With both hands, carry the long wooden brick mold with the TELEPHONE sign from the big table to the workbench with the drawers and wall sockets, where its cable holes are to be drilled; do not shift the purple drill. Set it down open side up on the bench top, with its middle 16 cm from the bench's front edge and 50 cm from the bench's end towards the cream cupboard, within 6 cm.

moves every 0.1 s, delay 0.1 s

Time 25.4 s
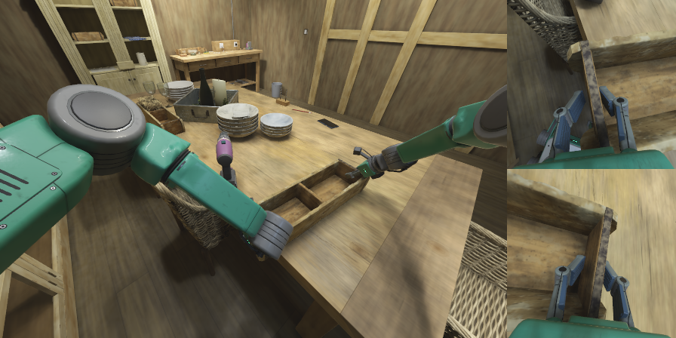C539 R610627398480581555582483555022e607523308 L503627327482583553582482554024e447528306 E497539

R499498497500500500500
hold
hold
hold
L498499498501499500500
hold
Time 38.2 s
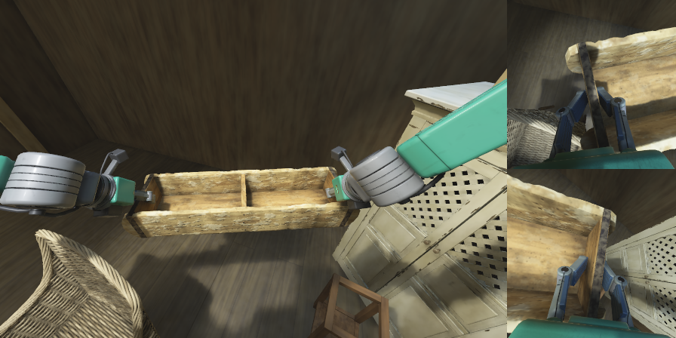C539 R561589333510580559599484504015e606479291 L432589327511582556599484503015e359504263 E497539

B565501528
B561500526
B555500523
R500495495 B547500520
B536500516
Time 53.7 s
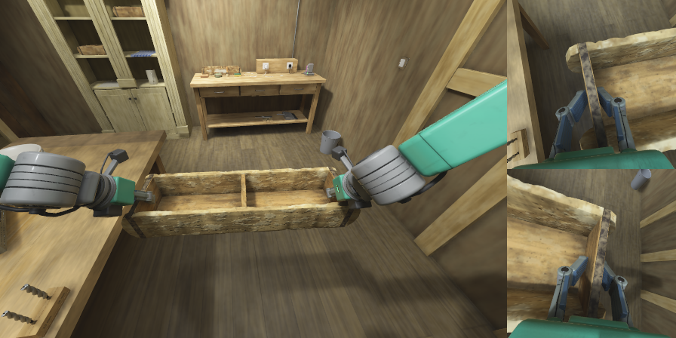C540 R561589333510581558599485504015e608479285 L433589326511583555599484504015e361503261 E497539

B505500500
B510500500
B514500500
B517500500
R501497498501499499500 B520500501
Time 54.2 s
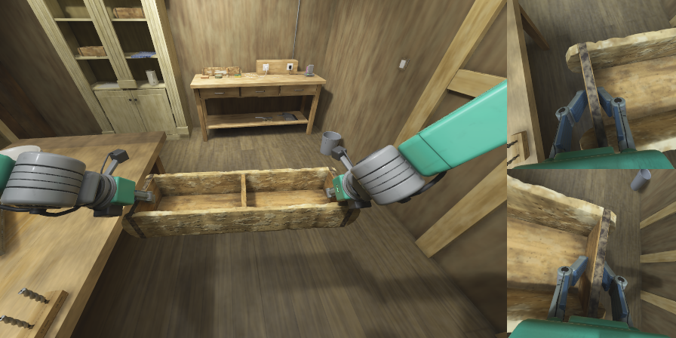C539 R561589333510581558599485504015e607479287 L433589327511583555599484504015e361503263 E497539

B524499501
B528499501
B532499500
B535500500
B539499501
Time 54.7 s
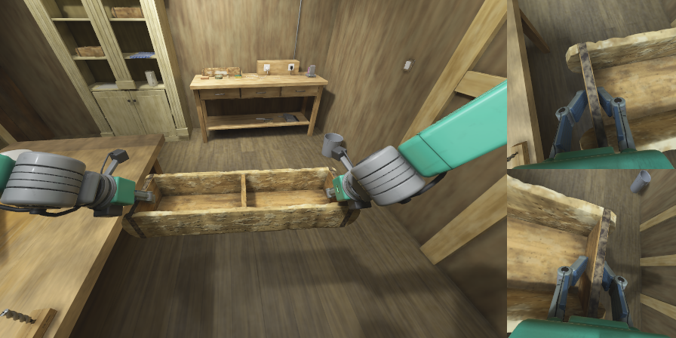C539 R561589333510580559599485504015e608479288 L433589327511583555599484504015e361503264 E497539

R501496498 B542499501
B545499501
B548500501
B551499502
B554499501
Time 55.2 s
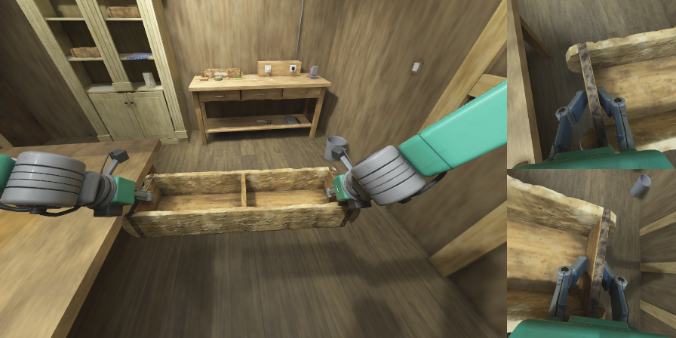C539 R561589333510580559599485504015e607479289 L433589327511583555599484504015e361503265 E497539

B556499501
B559499501
B562499502
B564499502
B566499502
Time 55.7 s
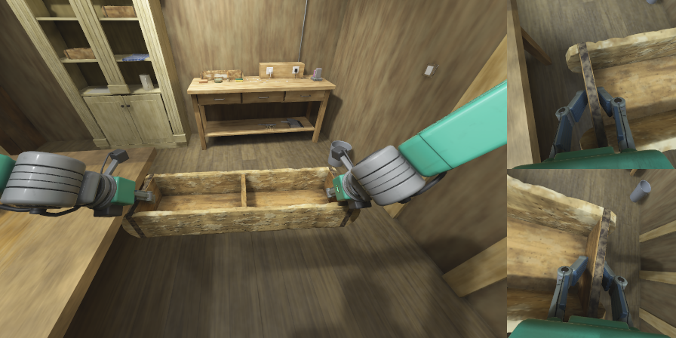C539 R561589333510580559599485504015e607479289 L433589327511583555599484504015e361503265 E497539

B568499501
B570499501
B571499502
B573498502
B574498502
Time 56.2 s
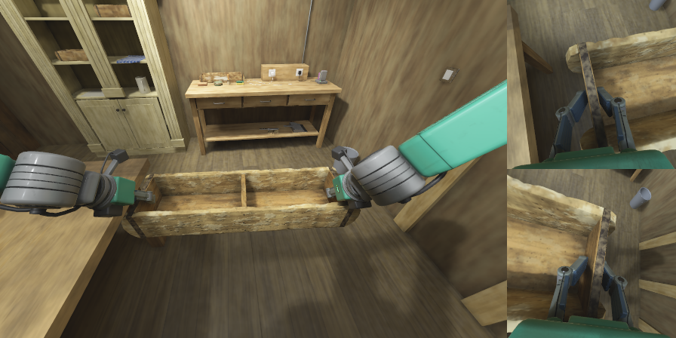C539 R561589333510580558599485504015e608479290 L433589327511583555599484504015e361503265 E497539

B575499501
B577499501
B578499502
B578499502
B578499502
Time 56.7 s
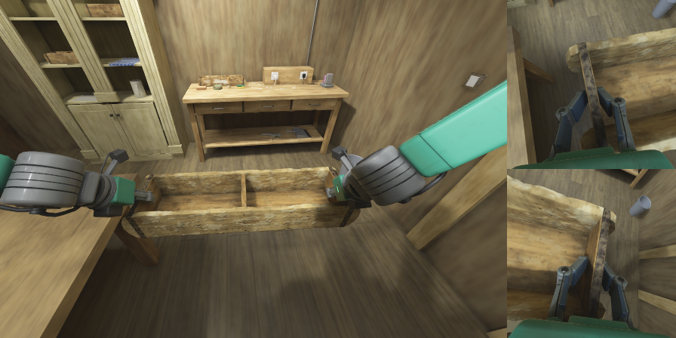C539 R561589333510580558599485504015e607479290 L433589327511583555599484504015e360503266 E497539

B578498502
B579498502
B579499502
B578499502
B577499502
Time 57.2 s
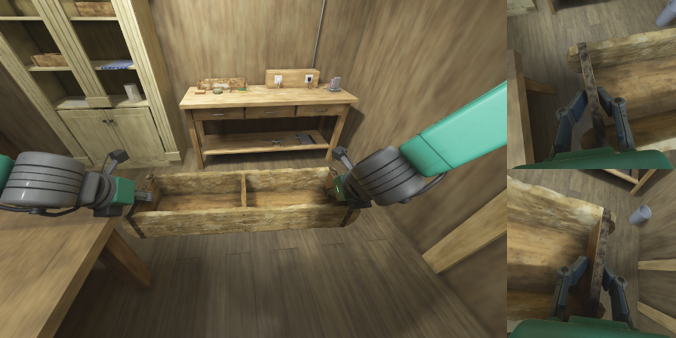C539 R561589333510581558599485504015e607479290 L433589327511583555599484504015e360503265 E497539

B577498501
B576498501
B575499502
B573499502
B572499502
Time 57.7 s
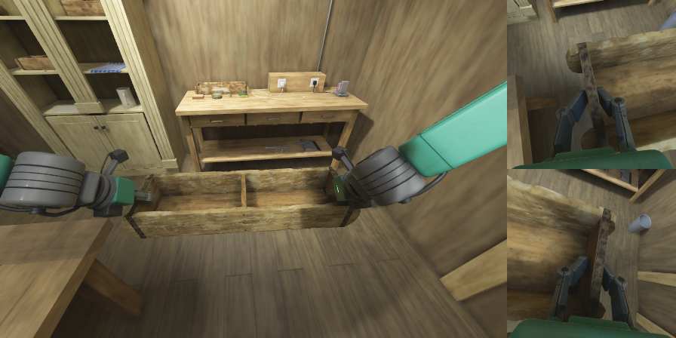C540 R561589333510581558599485504015e607479285 L433589327511583555599484504015e361503261 E497539

B571499502
B569499501
B567499501
B565499502
B563499502
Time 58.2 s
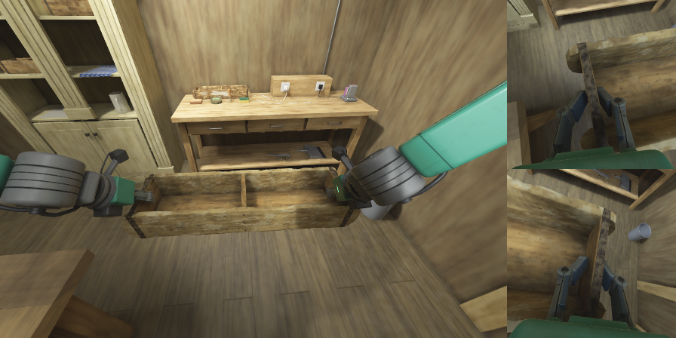C540 R561589333510581558599485504015e608479285 L433589327511583555599484504015e361503261 E497539

B561498501
B558498501
B555499501
B552499501
B550499501
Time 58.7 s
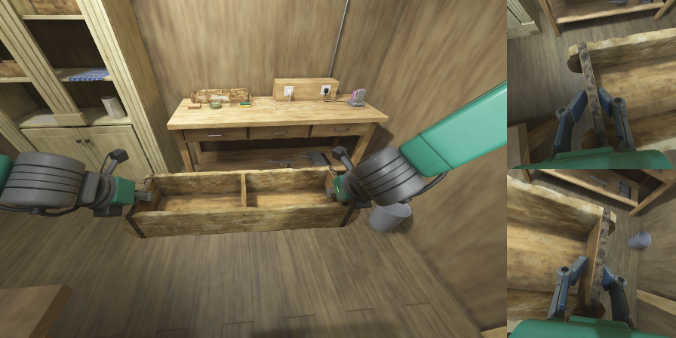C540 R561589333510581558599485504015e607479285 L433589327511583555599484504015e361503261 E497539

B547500501
B543500501
B540499501
B537499501
B533500501
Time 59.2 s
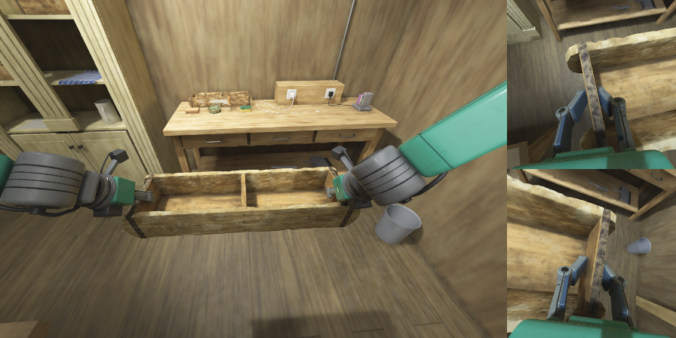C540 R561589333510581558599485504015e608479287 L433589327511583555599484504015e361503263 E497539

B530500501
B526499501
B523499500
B519500500
B515500500
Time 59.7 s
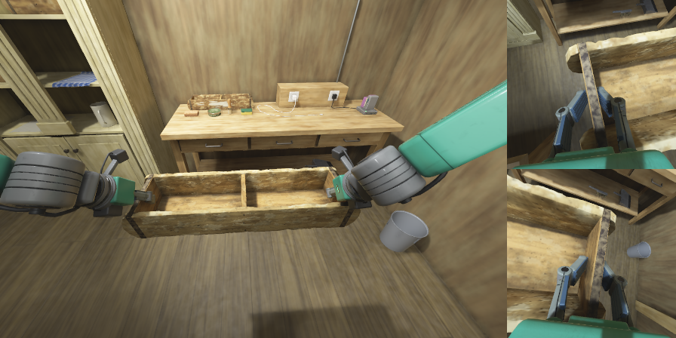C540 R561589333510581558599485504015e608479286 L433589327511583555599484504015e361503262 E497539

B511500501
B508500500
hold
hold
hold
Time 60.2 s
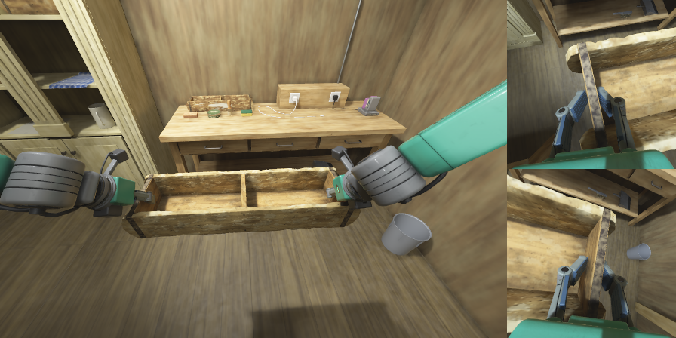C540 R561589333510581558599485504015e608479285 L433589326511583555599484504015e361503261 E497539

hold
hold
hold
L501495498499499501500
L501495497 B503500500
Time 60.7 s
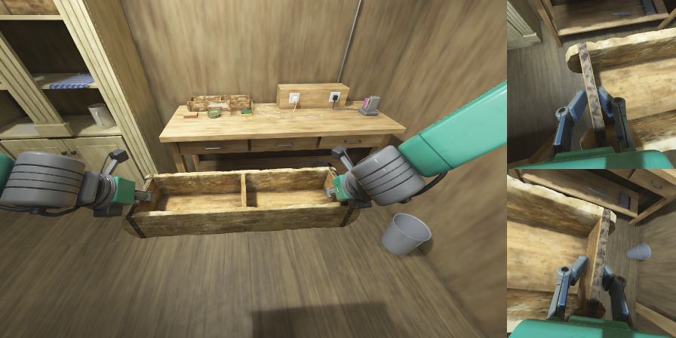C539 R561589333510581558599485504015e608479285 L433589327510583555599485504015e361503262 E497539

B508501500
B514501501
B520501501
B525501501
B531502501
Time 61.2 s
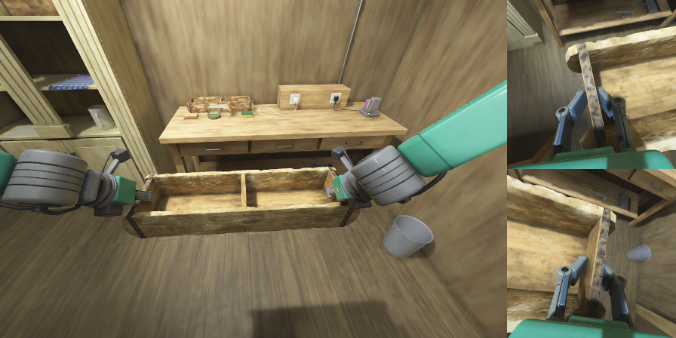C539 R561589333510580559599485504015e607479288 L433589327510583554599486504015e362502264 E497539

B536502501
B541503501
B545503501
B549503502
B553503502
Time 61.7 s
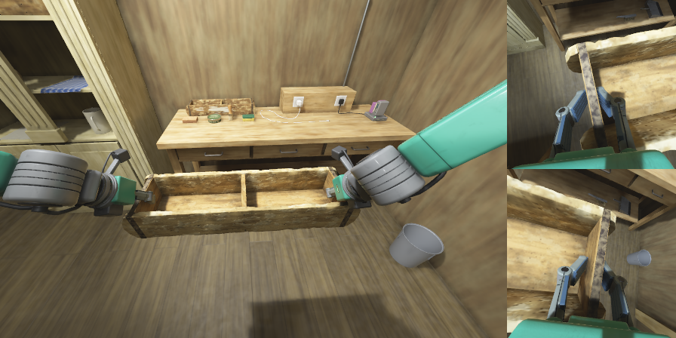C539 R561589333510580559599485504015e607479289 L433589327510583554599486504015e361502265 E497539

B557504502
B561504502
B564504502
B568504502
B570505502
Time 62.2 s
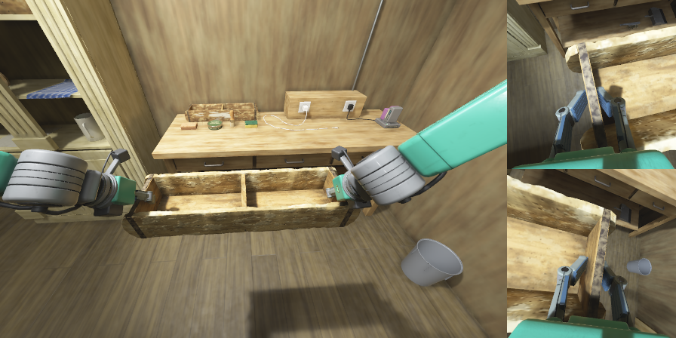C539 R561589333510580559599485504015e607479290 L433589327510583554599486504015e361502266 E497539

B572505503
B574505503
B575505502
B576505502
B576505503
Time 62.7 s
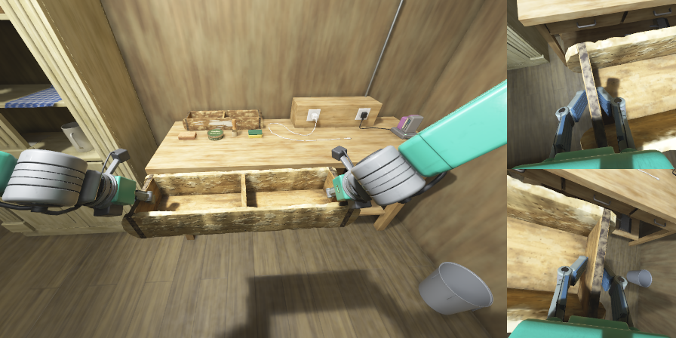C539 R561589333510581558599485504015e608479285 L433589327510583554599486504015e362502262 E497539

B577504503
B576504502
B575505502
B574505503
B572505503
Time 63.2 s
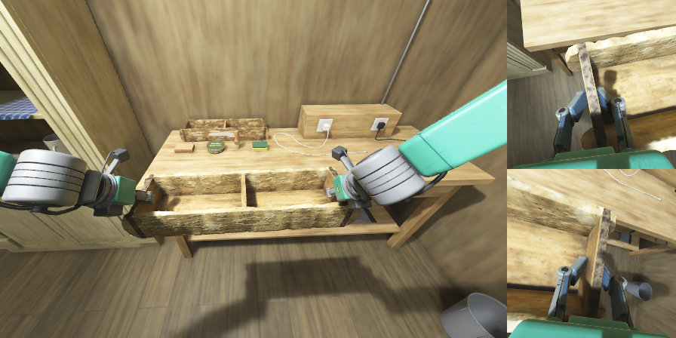C540 R561589333510581558599485504015e607479289 L433589326510584554599486504015e361502266 E497539

B570504502
B568505502
B566504502
B562504502
B559504502
